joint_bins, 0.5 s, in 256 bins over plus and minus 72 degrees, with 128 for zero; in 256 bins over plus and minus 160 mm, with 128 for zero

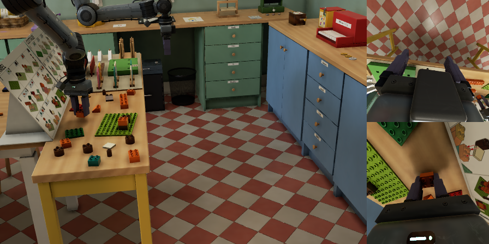R joints 4 71 -73 118 -29 -45 36, 139 -320 795, 1 0 -100, -94 35 0, 31. L joints 12 -2 -10 88 3 -100 8, 494 171 894, 0 0 -100, 0 -100 0, 94. Torso joints 554. Base. Camera 416 -1845 1389, 6 91 -40, 100 -9 -4

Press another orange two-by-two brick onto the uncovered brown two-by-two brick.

148 126 141 118 93 145 126 59 128 128 128 128 128 128 128 255 128 128 128 128
